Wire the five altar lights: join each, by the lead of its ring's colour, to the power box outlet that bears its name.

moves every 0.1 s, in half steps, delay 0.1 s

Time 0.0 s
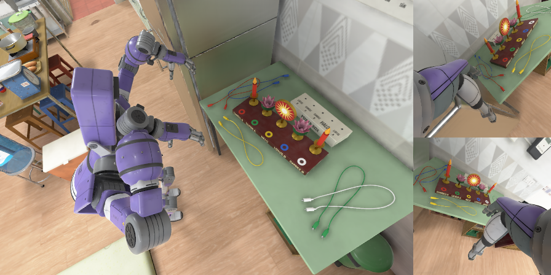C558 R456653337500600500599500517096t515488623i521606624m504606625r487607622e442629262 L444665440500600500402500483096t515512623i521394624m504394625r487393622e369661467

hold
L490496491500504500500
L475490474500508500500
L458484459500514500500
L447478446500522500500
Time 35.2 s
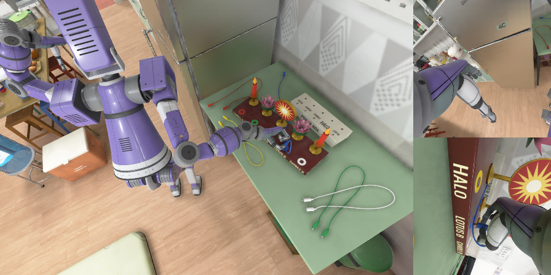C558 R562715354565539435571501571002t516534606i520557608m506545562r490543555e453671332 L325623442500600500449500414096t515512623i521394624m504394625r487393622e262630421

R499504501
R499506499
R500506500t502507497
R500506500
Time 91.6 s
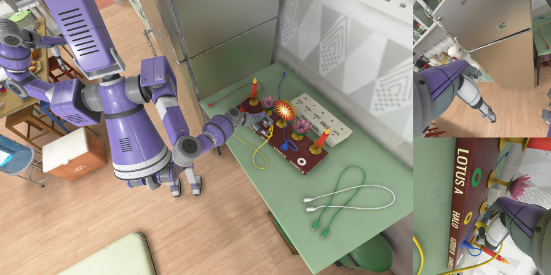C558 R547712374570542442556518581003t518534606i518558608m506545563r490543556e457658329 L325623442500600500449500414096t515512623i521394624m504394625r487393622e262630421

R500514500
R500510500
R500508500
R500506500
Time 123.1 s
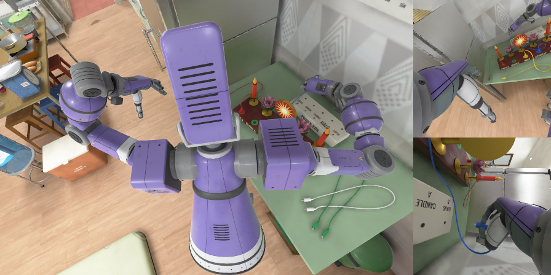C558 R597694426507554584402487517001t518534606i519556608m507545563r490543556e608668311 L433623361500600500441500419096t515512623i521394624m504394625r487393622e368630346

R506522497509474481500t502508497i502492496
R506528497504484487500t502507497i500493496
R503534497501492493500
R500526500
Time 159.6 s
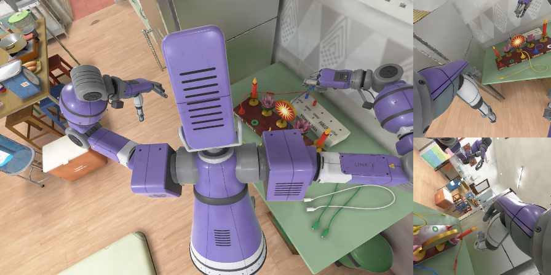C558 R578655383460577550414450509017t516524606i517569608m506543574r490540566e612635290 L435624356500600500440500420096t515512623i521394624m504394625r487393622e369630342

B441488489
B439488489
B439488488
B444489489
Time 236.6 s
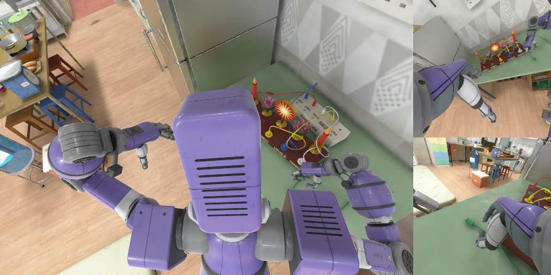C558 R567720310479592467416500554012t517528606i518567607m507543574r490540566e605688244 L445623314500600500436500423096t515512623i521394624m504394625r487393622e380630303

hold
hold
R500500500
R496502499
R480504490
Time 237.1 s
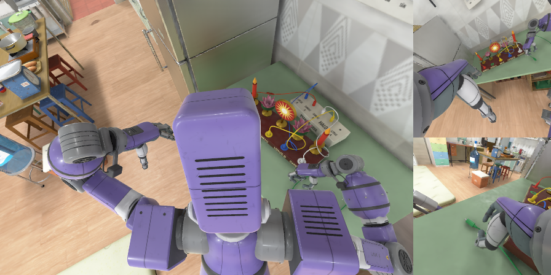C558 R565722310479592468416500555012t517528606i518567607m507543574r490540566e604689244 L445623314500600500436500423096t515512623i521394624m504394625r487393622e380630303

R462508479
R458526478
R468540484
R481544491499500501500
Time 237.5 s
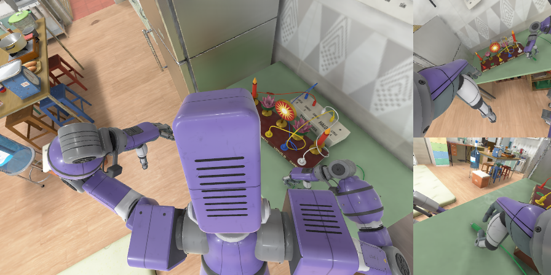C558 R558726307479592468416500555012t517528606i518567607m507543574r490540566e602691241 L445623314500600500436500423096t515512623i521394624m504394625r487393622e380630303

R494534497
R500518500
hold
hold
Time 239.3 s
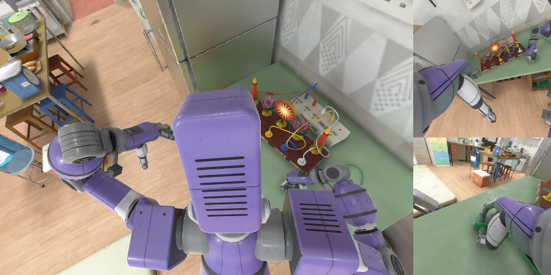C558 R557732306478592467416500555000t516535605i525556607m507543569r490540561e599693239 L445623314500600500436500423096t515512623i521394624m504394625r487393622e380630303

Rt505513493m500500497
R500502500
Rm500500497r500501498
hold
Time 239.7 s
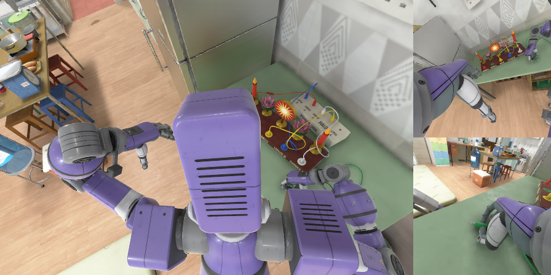C558 R557732306478592467416500555000t516535605i521557607m507543566r490540559e599693239 L445623314500600500436500423096t515512623i521394624m504394625r487393622e380630303

Rt504512494i500487492m500501498
R500500500t502506497i500494497m500500501
R500498500t500499500i501500500r500499501
Rt500499500i501501500
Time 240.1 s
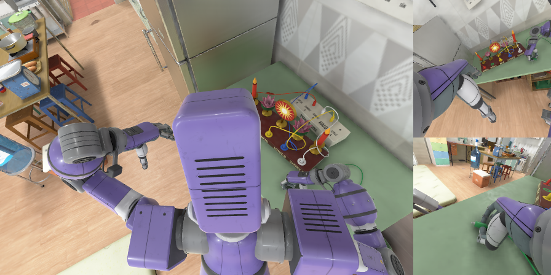C558 R557732306479592467416500555001t516535605i521558608m507544564r490541557e599693239 L445623314500600500436500423096t515512623i521394624m504394625r487393622e380630303

Rt500498500i500501500
Rt500498500i500502499
Rt500496500i500503500
Rt500493500i498508499m500500504r500500504
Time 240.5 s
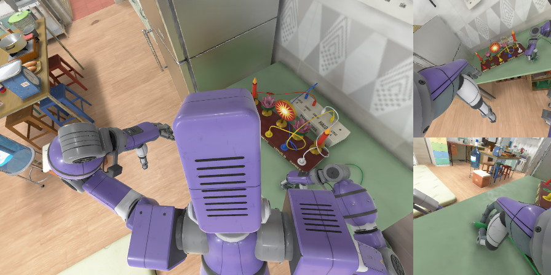C558 R557732306478592467416500555004t516532606i521560608m507543565r490540558e599693239 L445623314500600500436500423096t515512623i521394624m504394625r487393622e380630303

Rt501495500i498506500m500500506r500500505
Rt501498501i497504500m500500506r500500506
Rm499500505r500500504
Ri498500500r500500503
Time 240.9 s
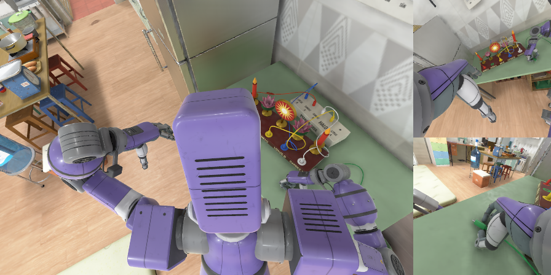C558 R557732306478592467416500555013t517527606i519567607m507543571r490540563e599693239 L445623314500600500436500423096t515512623i521394624m504394625r487393622e380630303

hold
hold
hold
R500498500500490500500m500501501
R499498499500480500500
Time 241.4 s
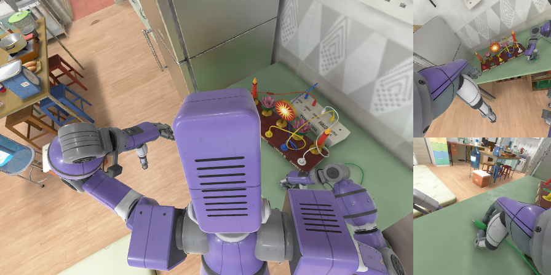C558 R557732306478592467416500555012t517528607i517567607m506543573r490540566e599693239 L445623314500600500436500423096t515512623i521394624m504394625r487393622e380630303

R497500497500478500500
R497504497500482500500
hold
R500502500
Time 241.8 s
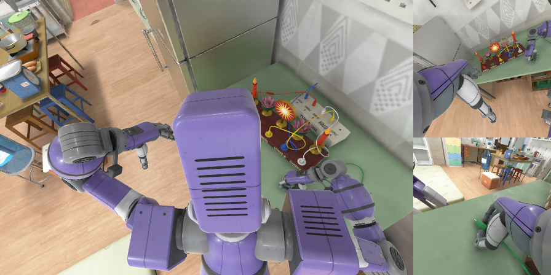C558 R556732306483592465409500542012t517528607i517567608m506544574r490540566e601693244 L445623314500600500436500423096t515512623i521394624m504394625r487393622e380630303

Rt500499500
hold
Rt500502500i500497500
Rt500504500i500495500
hold
Rt500504500i501495500
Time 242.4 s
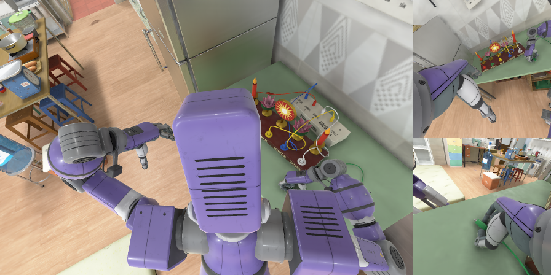C558 R556732306483592465409500542009t518530606i518564608m506544574r490540566e601693244 L445623314500600500436500423096t515512623i521394624m504394625r487393622e380630303

Ri501495500
Ri501495500
Rt500499499i500498499
Rt500505497i501494496m500500498r500500498
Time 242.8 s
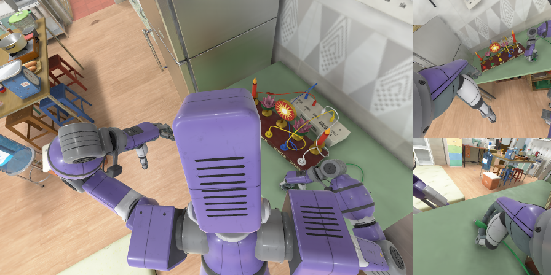C558 R556732306483592465409500542005t518532606i519560608m506544574r490540566e601693244 L445623314500600500436500423096t515512623i521394624m504394625r487393622e380630303

Rt501511494i502489493m500500497r500500497
Rt501507497i501494497m500500497
Rt501505499m500500497r500500497
Rm500500497r500500497
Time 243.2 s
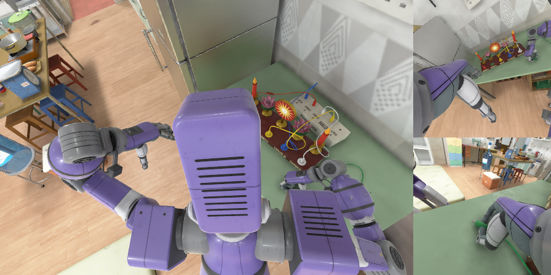C558 R556732306483592465409500542002t518534605i519558607m506544571r490540563e601693244 L445623314500600500436500423096t515512623i521394624m504394625r487393622e380630303

Rm500500497
Rt501505498i501494498m500500497r500500497
hold
R499496501m500500497r500501497
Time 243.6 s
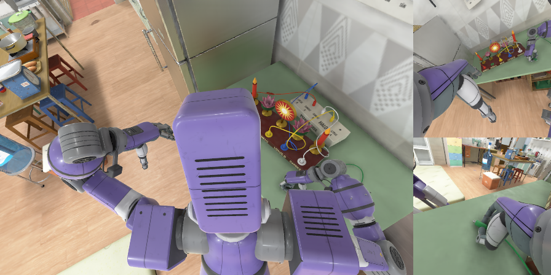C558 R556732306483592465409500542002t518534606i519558607m506544568r490540560e601693244 L445623314500600500436500423096t515512623i521394624m504394625r487393622e380630303

R502476507503500497500
R509454508505502494500m500500497r500501498e510490507
R528454490511504488500e512480475
R547470470516508482500
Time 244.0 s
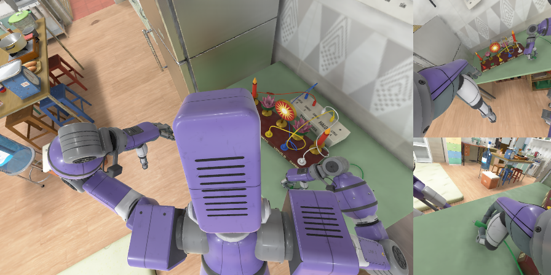C558 R558726307486593467410501543002t518534606i519558608m506544565r490541557e602692245 L445623314500600500436500423096t515512623i521394624m504394625r487393622e380630303

R565484470520510478500t501506497i501493496m500501498r500501499
R574488484522510476500t501507496i501492495
R573484509523508478500t501509496i501491495r500502499
R568476529524508476500t501510495i502489494
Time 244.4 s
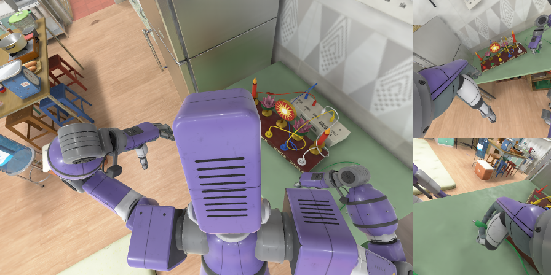C558 R572722303499598482414508550002t518534605i518558607m506545562r490542556e602687232 L445623314500600500436500423096t515512623i521394624m504394625r487393622e380630303

R558470540524508476500t502512494i503488493
R556468543527508476500t502511495i502489494
R553470543529508475500t502506498i500494497
R552470544530506476500t503504498
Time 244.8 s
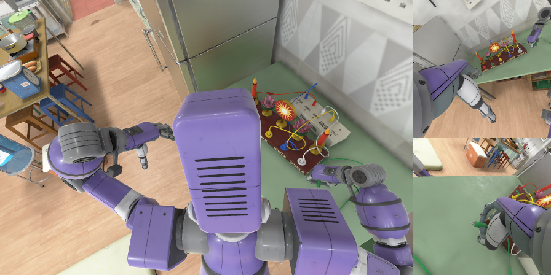C558 R584717310513599498418512555001t517535605i524557607m506545562r490544555e603685230 L445623314500600500436500423096t515512623i521394624m504394625r487393622e380630303

R552470544530504476500i500495497
R550470543530504479500
R550472543530504479500
R552470544533502479500
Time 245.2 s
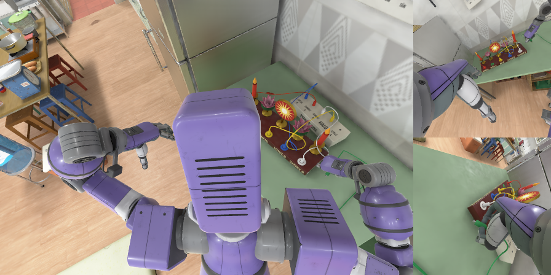C558 R597709321531593521422512562002t519534606i519558608m506545562r490544555e602686231 L445623314500600500436500423096t515512623i521394624m504394625r487393622e380630303

R552470544533500479500t501505497i501493496e487518505
R553470546532498480500t501505498i501494497
R553472546533496481500
R555472547533496481500
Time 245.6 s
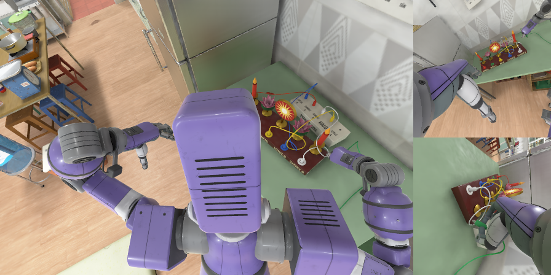C558 R608703332544580541424509564002t519534606i518558607m506545562r490544555e600689232 L445623314500600500436500423096t515512623i521394624m504394625r487393622e380630303

R552474553533496481500
R549476559532494483500
R544480564530490484500t501507497i502492496
R540484572530490484500t501509496i502491495
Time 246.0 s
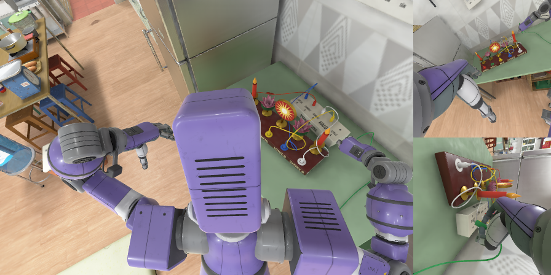C558 R619697344550563559422504562002t519534606i518558608m506545562r490544555e600691236 L445623314500600500436500423096t515512623i521394624m504394625r487393622e380630303

R529494584530490484500t501510495i502489494e501516552
R517502591529490486500t501512494i501488493e499518561
R507512590526488489500t502513493i502487492e496518564
R501518582521490492500e492516563
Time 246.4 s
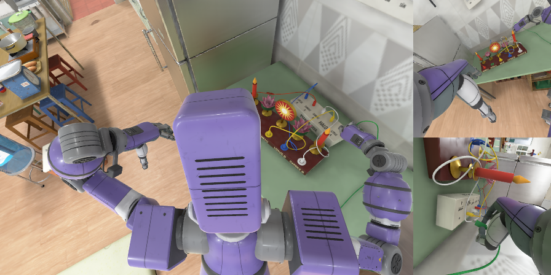C558 R625695362551543574417500556002t518534605i518557607m506545562r490544555e601693246 L445623314500600500436500423096t515512623i521394624m504394625r487393622e380630303

R497530560514492494500t502515493i503486492
R496536537508496497500
R498526514504498498500
R497510503t502510495i502489494
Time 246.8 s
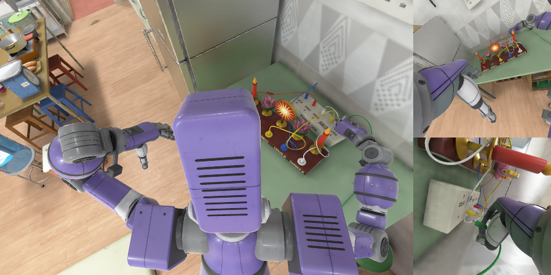C558 R625701373549534580415498553001t518535605i518557608m506545562r490544555e599697256 L445623314500600500436500423096t515512623i521394624m504394625r487393622e380630303

Rt501505498i501493497
hold
Rt501506498
R500502500499500499500
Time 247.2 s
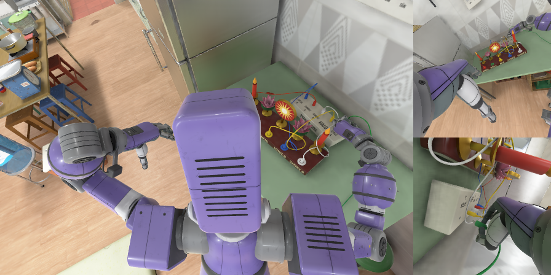C558 R625701373549534580415498552002t518534606i518558608m506545562r490544555e598697256 L445623314500600500436500423096t515512623i521394624m504394625r487393622e380630303

R501510499497500494500
R501518499495500493500
R501524499
R500524500
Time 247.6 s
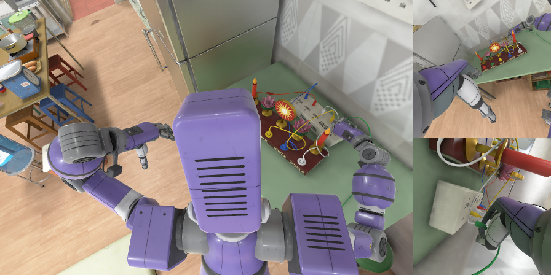C558 R625703373550534580415502552002t518534606i518558608m506545562r490544555e598697256 L445623314500600500436500423096t515512623i521394624m504394625r487393622e380630303

R500522500
R500516500
R500512500
R500510500
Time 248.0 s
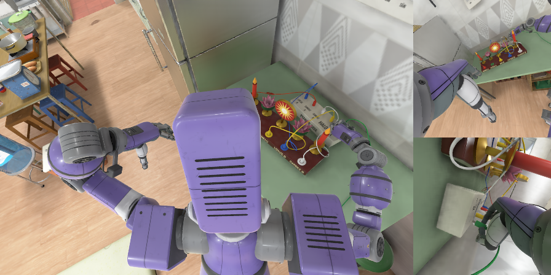C558 R625708373550534580415502552002t518534606i518558608m506545562r490544555e597699256 L445623314500600500436500423096t515512623i521394624m504394625r487393622e380630303

R500508500
R500506500
R500506500
R500508500
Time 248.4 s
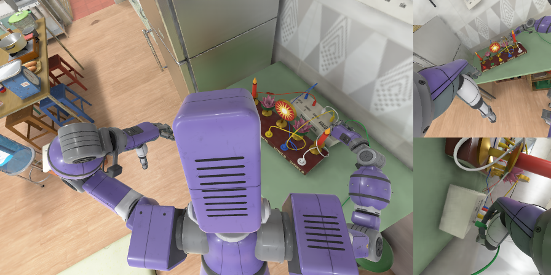C558 R625709373550534580415502552002t518534606i518558608m506545562r490544555e596699256 L445623314500600500436500423096t515512623i521394624m504394625r487393622e380630303

Rt502509496i502491495
R500510500t502510495i502489494
R500512500500500503500t503512494i503488493
Rt503513493i503487492
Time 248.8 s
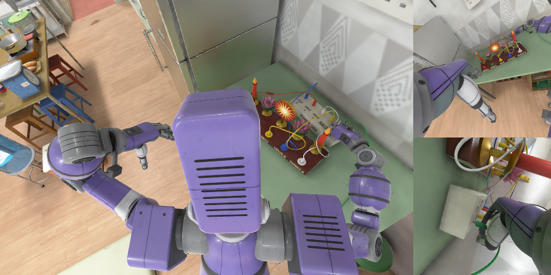C558 R625710373550534580415502552002t517534606i518557608m506545562r490544555e596699256 L445623314500600500436500423096t515512623i521394624m504394625r487393622e380630303

R503514500t503514493i502485490
Ri498484489
Rt504514493i502485491
hold
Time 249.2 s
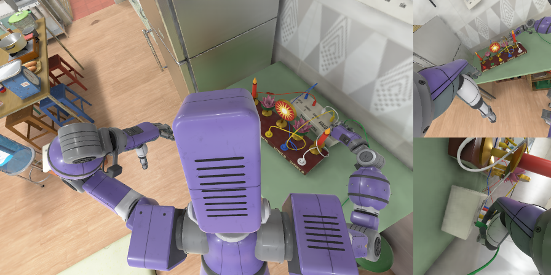C558 R625711373550534580415501553001t517535605i519557607m506545562r490544555e595700256 L445623314500600500436500423096t515512623i521394624m504394625r487393622e380630303

R500504500
hold
R500506500
R500508500
R500512500
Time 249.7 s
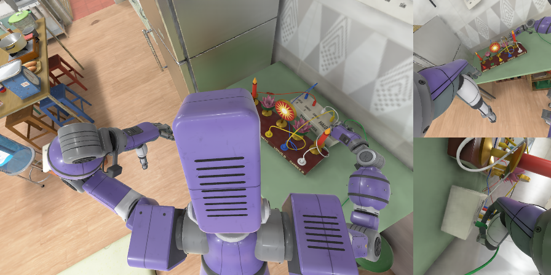C558 R625711373550534580415501553001t517535605i520557608m506545562r490544555e595700256 L445623314500600500436500423096t515512623i521394624m504394625r487393622e380630303

R501514499
R501516499500500503500
R501518499
R500520500
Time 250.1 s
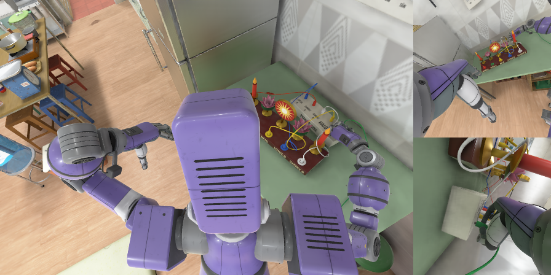C558 R625711373549534580415500553001t517535605i520557608m506545562r490544555e595700256 L445623314500600500436501423096t515512623i521394624m504394625r487393622e380630303

R501520499
R501522499
R501522499
R501522501499500501500t505514494
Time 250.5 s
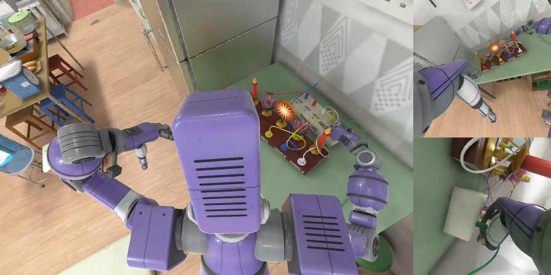C558 R625712373549534580415499553001t516535605i519557608m506545562r490544555e595700256 L445623314501600500436501423096t515512623i521394624m504394625r487393622e380630303

hold
hold
R501514501499498499500t503514493
R500506500
R501500501497500497500
